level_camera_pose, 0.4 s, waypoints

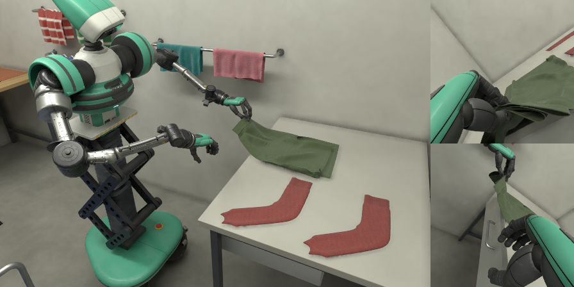R -69 683 1093, 17 97 19, 64 -26 72, 45, tips 15 17 124, 21 77 125, 4 77 125, -13 77 122, -28 79 109. L 126 674 1398, 53 80 -29, -71 60 36, 0, tips 16 -40 125, 23 -55 127, 1 -51 125, -13 -47 122, -28 -49 109. Base. Camera 976, -2 50 87, 100 4 0
R483671523517597519564474572045t500500500i500500500m500500500r500500500l500500500 L531669600553580471429560536000t500500500i500500500m500500500r500500500l500500500 B500500500

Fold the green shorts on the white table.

L534668603553580471428560536000t506454471i495532484m504512493l500499500 B497485499
